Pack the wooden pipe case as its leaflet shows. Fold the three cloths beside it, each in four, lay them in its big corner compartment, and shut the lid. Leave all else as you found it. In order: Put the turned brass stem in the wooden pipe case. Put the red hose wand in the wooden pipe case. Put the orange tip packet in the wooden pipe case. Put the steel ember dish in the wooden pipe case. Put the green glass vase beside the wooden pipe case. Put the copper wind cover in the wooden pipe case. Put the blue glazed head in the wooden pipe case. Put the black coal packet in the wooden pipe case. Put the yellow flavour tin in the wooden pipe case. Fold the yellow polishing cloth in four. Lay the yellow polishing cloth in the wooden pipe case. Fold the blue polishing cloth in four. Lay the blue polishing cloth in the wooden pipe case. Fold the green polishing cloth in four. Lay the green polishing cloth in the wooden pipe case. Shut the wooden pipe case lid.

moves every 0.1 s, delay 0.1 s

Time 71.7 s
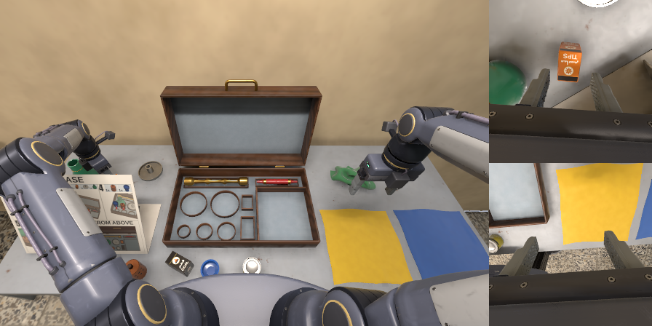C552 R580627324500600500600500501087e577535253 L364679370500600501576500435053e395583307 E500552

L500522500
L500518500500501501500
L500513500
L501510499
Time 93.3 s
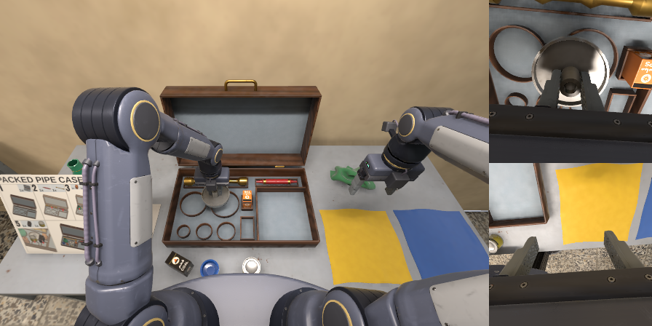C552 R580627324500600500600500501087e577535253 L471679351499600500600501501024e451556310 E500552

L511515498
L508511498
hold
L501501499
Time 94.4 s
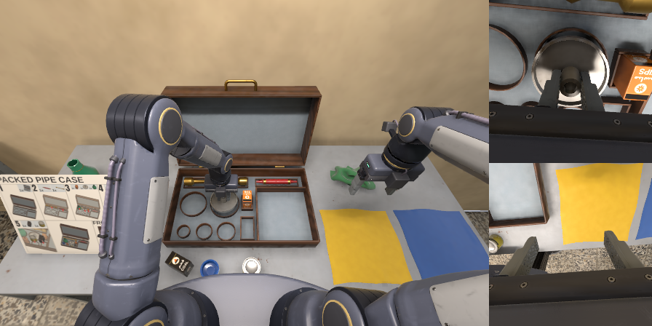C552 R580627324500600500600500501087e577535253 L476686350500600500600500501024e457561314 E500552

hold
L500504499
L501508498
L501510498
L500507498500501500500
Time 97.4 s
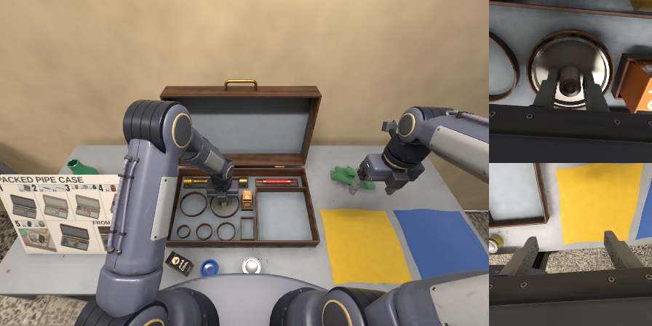C552 R580627324500600500600500501087e577535253 L477695350500600500600500500036e459566318 E500552

hold
hold
hold
L499492500
L499483500
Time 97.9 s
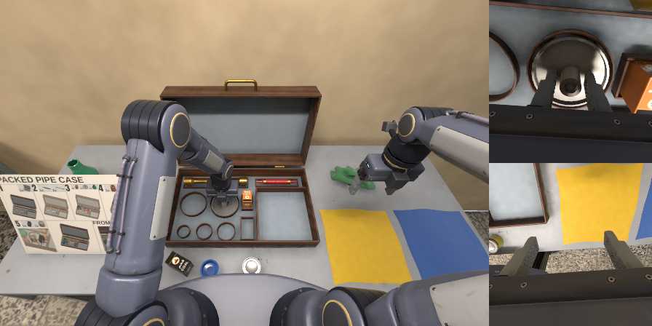C552 R580627324500600500600500501087e577535253 L477694350500600500600500500036e459566318 E500552

L500476499
L500476498
L500480499
L499485499500499501500
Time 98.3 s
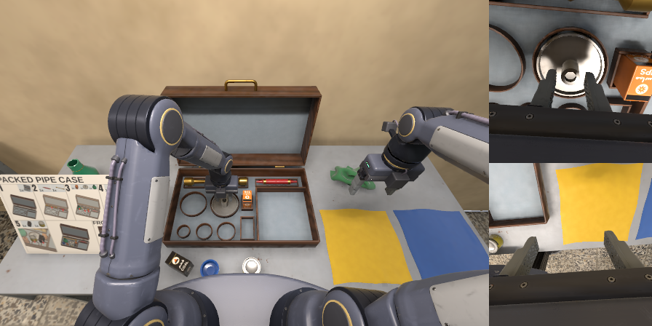C552 R580627324500600500600500501087e577535253 L477686350500600500600500500036e457561314 E500552

L499491499
hold
hold
hold
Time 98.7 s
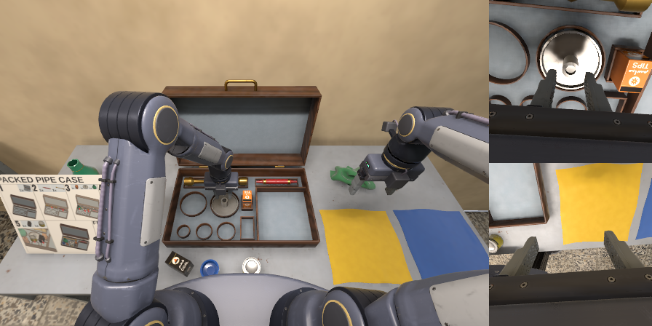C552 R580627324500600500600500501087e577535253 L477682350499600500600501501036e456558312 E500552

L497492501
L494482502
L490471503
L486465504500500499503
L475462507501499499500
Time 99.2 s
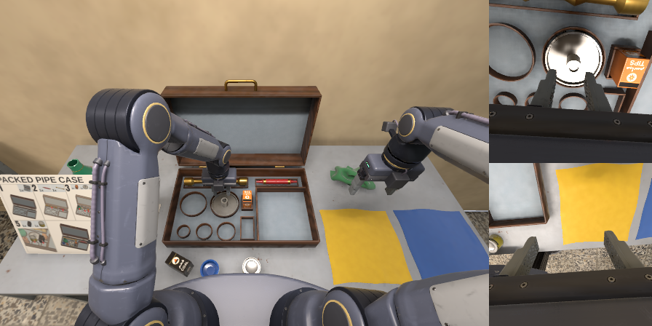C552 R580627324500600500600500501087e577535253 L475676351500600500600500501036e453555309 E500552

L464465508502497500505
L454473509503494501500
L450481508503493501503
L448487508503492501500
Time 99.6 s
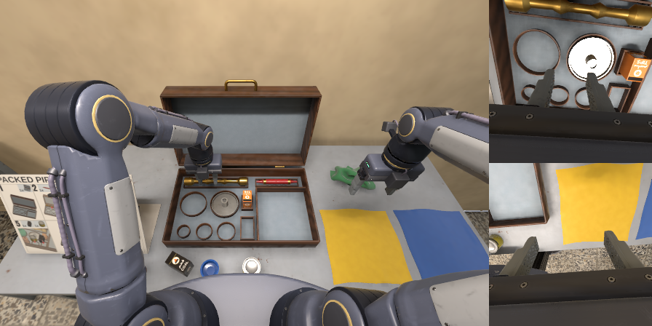C552 R580627324500600500600500501087e577535253 L459661355500600503600500507044e440547300 E500552

L448490508504492501504
L448492508504492501500
L448492508504492501503
L448492508504492501500
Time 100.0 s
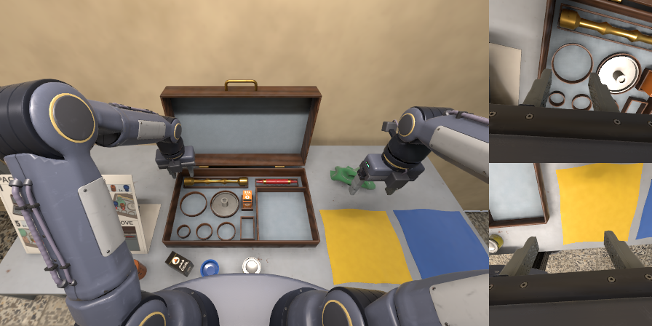C552 R580627324500600500600500501087e577535253 L440658358498600507599501516048e433545297 E500552

L446491508504492502503
L446491508504492502500
L448491508504492501503
L447491508504492501500
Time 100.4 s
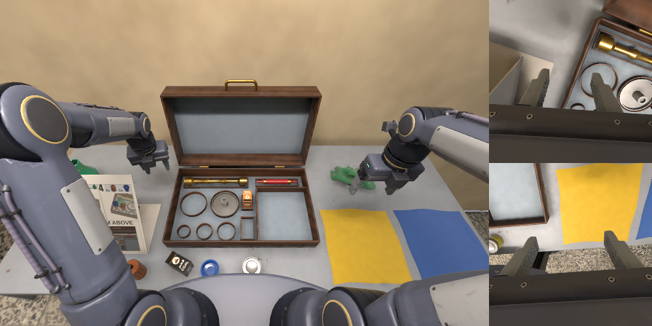C552 R580627324500600500600500501087e577535253 L419655361495599512596501528054e426546294 E500552

L446491508504492501504
L448492507503492501500
L446492508504492501500
L448495508504492502500
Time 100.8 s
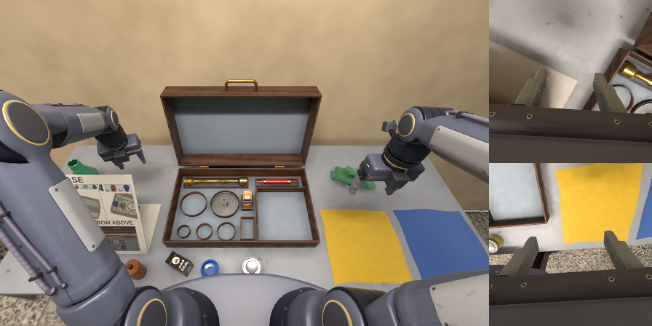C552 R580627324500600500600500501087e577535253 L394651365492598517592500540061e417549294 E500552

L447497508504492502504
L446500509504492502500
L447504509504492502500
L449508510504492502500
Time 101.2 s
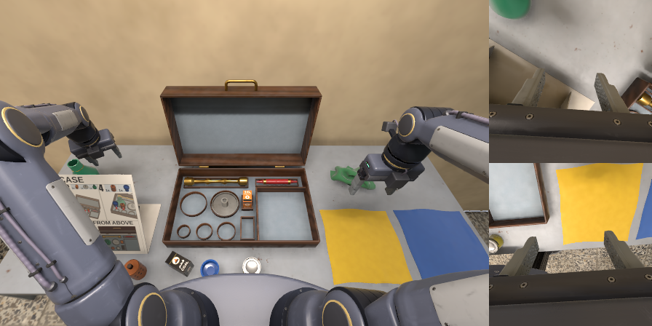C552 R580627324500600500600500501087e577535253 L374650368488597521587500549065e412553296 E500552

L449512510504492503500
L449515510505493503500
L451516510505493503500
L455515509504494503500
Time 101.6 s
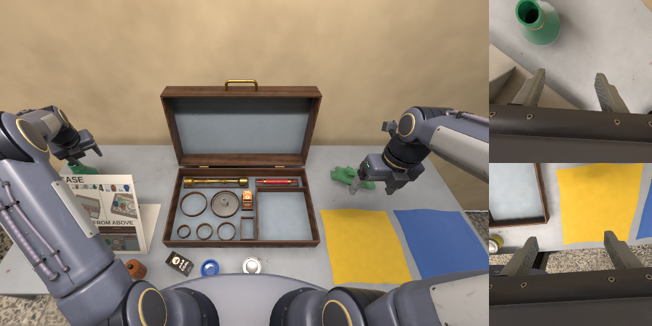C552 R580627324500600500600500501087e577535253 L353655372483596524581500558065e404563301 E500552

L461514509503495503500
L468511507503495502500
L474509505503496502500
L481506503502497502500
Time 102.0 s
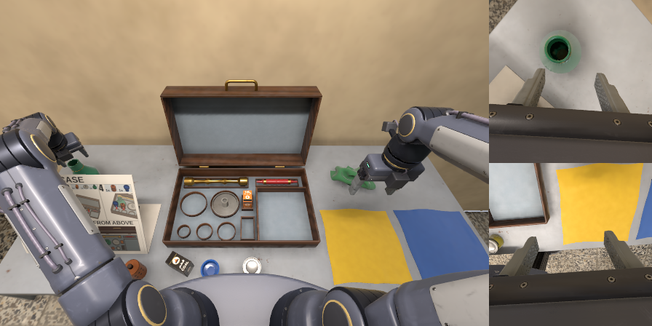C552 R580627324500600500600500501087e577535253 L336661376478594527576500565065e397576305 E500552

L487504502
L493501501501499501500
L498499500
hold
